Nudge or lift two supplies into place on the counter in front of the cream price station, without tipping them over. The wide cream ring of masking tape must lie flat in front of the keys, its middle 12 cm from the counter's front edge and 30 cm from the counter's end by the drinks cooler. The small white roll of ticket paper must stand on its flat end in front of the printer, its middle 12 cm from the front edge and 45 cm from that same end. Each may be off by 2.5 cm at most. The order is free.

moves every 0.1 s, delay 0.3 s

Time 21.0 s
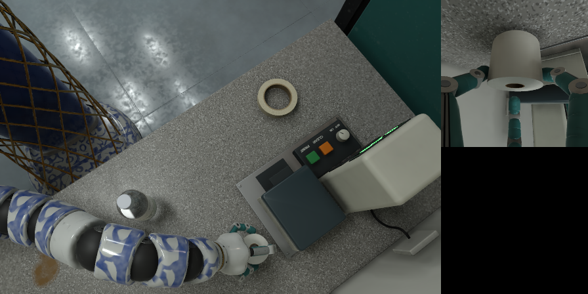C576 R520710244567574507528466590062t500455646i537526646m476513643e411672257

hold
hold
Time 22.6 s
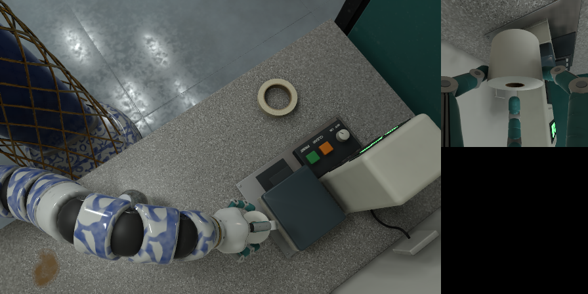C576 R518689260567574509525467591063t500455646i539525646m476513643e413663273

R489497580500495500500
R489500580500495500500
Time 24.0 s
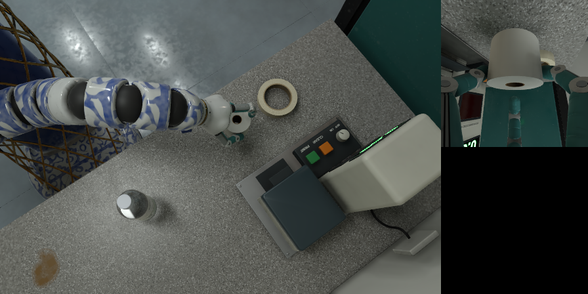C576 R509708324564574518513466593063t500455646i540524646m476513643e402679323

Re501517499
R499506501
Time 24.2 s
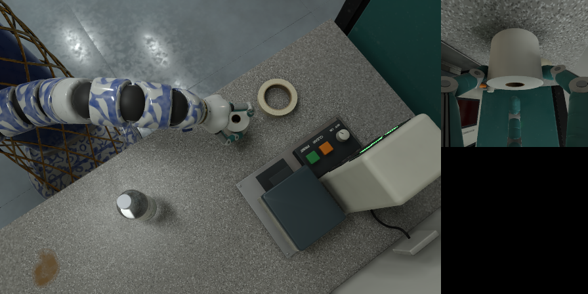C576 R509714326565574517513467593063t500455646i540524646m476513643e401683324

hold
hold
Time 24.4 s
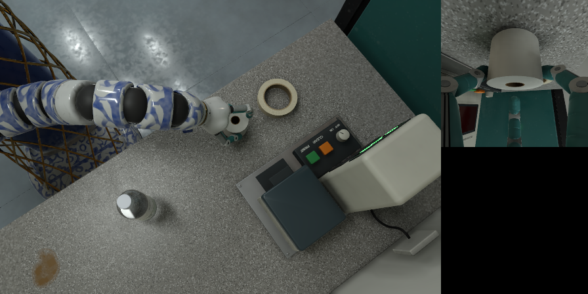C576 R509717326564575517513467593063t500455646i540524646m476513643e401685324

hold
hold
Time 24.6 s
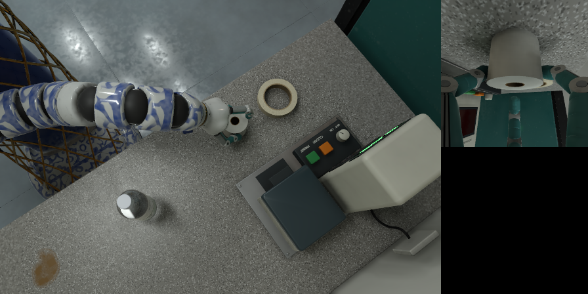C576 R509718326564574517513467593063t500455646i540524646m476513643e401687324

Rt500511498i488489497
Rt500504500i496495500
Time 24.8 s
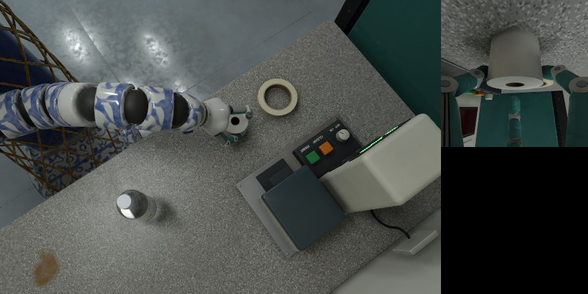C576 R509718326565574517513467593063t500455646i540524646m476513643e401687324

Rt500499500i501500500m499500500
Rt500497500i503501500m497502500
Rt500495500i504502500m495503501
Rt500490500i509504500m482511503
Rt500492500i508503500m482511503
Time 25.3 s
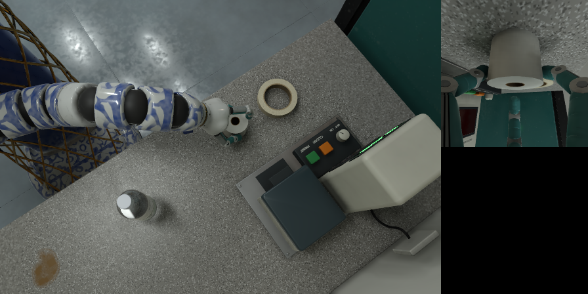C576 R509718326565574517513467593066t500453647i541526647m476514643e401687324

Rt500498500i503500500m484509502
Rt500499500i501500500m489506501
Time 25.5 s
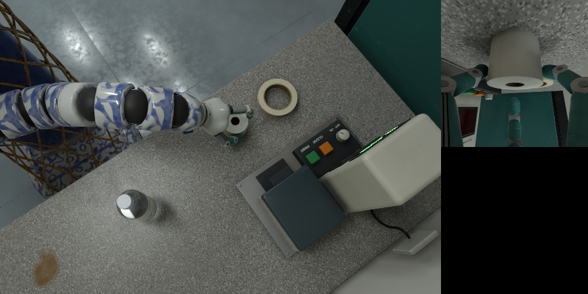C576 R509718326564574517513467593075t500449647i544527647m471517645e401687324

R496493500t500490500i508505500m485509500
R493486499500500501500i509505500
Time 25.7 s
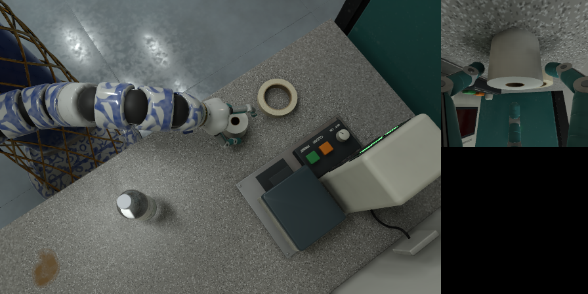C576 R509718326564574517513467593091t500444647i549528647m458524647e401687324

R490476498500499502500
R488468498500499503500
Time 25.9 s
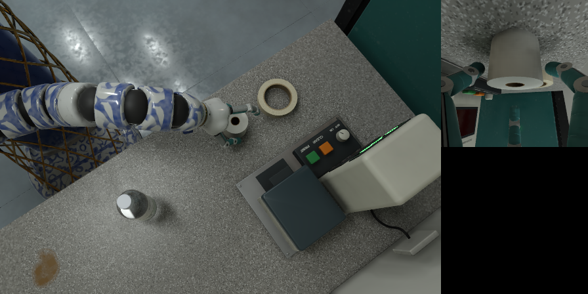C576 R509718326564574517513467593097t500443647i550529647m452527647e401687324

R489462498499500504500m498501500
R492459499499500504500
